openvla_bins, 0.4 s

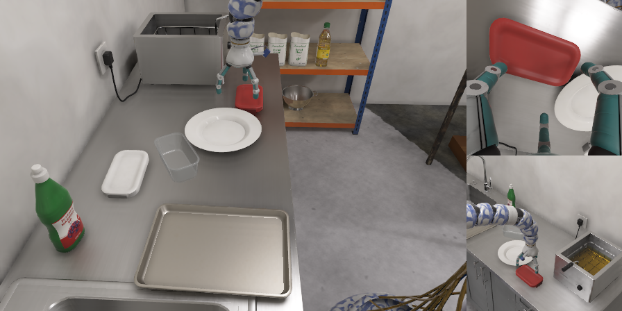R 23 -234 1222, 0 77 63, -27 61 -74, 129, tips 0 -73 147, 63 36 147, -63 36 147. Camera 669, -1 -77 -63

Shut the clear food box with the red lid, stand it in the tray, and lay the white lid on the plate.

147 107 151 127 106 109 233 128 128 128 128 128 128 128 128 128
